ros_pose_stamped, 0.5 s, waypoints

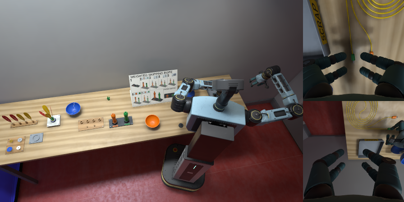R 492 -346 322, 24 10 -97, -39 92 0, 42, tips 19 -29 131, 19 29 131, -19 29 131, -19 -29 131. L 415 -124 75, 0 -10 -99, -96 -28 3, 26, tips 19 21 110, 19 -21 109, -19 -21 109, -19 21 109. Base. Camera -651 310 1541, 54 8 -84, 21 -98 4
right_pose: {position: {x: 0.4921, y: -0.3460, z: 0.3216}, orientation: {x: -0.198, y: 0.971, z: 0.024, w: 0.130}}
right_gripper: {position: 0.0419}
right_thumb: {thumb_x: 0.0189, thumb_y: -0.0289, thumb_z: 0.1313}
right_index: {index_x: 0.0186, index_y: 0.0292, index_z: 0.1309}
right_middle: {middle_x: -0.0186, middle_y: 0.0289, middle_z: 0.1307}
right_ring: {ring_x: -0.0186, ring_y: -0.0293, ring_z: 0.1306}
left_pose: {position: {x: 0.4150, y: -0.1238, z: 0.0753}, orientation: {x: 0.801, y: -0.597, z: 0.030, w: 0.041}}
left_gripper: {position: 0.0255}
left_thumb: {thumb_x: 0.0186, thumb_y: 0.0206, thumb_z: 0.1095}
left_index: {index_x: 0.0186, index_y: -0.0211, index_z: 0.1092}
left_middle: {middle_x: -0.0186, middle_y: -0.0214, middle_z: 0.1093}
left_ring: {ring_x: -0.0186, ring_y: 0.0212, ring_z: 0.1093}
base: {forward: 0.0000, left: 0.0000, turn_left: 0.000}

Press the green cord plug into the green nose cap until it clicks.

right_pose: {position: {x: 0.4920, y: -0.3464, z: 0.3216}, orientation: {x: -0.198, y: 0.971, z: 0.025, w: 0.130}}
right_gripper: {position: 0.0417}
right_index: {index_x: 0.0186, index_y: 0.0290, index_z: 0.1308}
right_middle: {middle_x: -0.0186, middle_y: 0.0287, middle_z: 0.1307}
left_pose: {position: {x: 0.4117, y: -0.1183, z: 0.0163}, orientation: {x: 0.801, y: -0.599, z: 0.016, w: 0.012}}
left_gripper: {position: 0.0253}
left_thumb: {thumb_x: 0.0186, thumb_y: 0.0207, thumb_z: 0.1091}
left_index: {index_x: 0.0186, index_y: -0.0205, index_z: 0.1089}
left_middle: {middle_x: -0.0186, middle_y: -0.0212, middle_z: 0.1088}
left_ring: {ring_x: -0.0186, ring_y: 0.0211, ring_z: 0.1088}
base: {forward: -0.0003, left: 0.0002, turn_left: 0.000}
